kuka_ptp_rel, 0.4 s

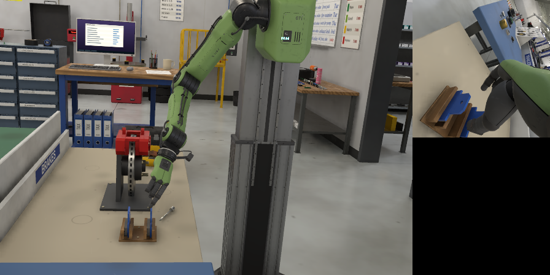R joints -18 35 77 -25 12, 353 -486 127, 0 -44 -90, 100 0 0, 42, tips 15 7 124, 15 85 125, 6 44 74, -10 40 66. Torso joints 935. Base. Camera 1637 -508 679, -96 14 -25, 13 99 6

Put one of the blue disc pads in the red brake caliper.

PTP_REL {A1 5.02, A2 -4.02, A3 -11.33, A4 6.76, A5 -3.25}
GRIP(42.4)
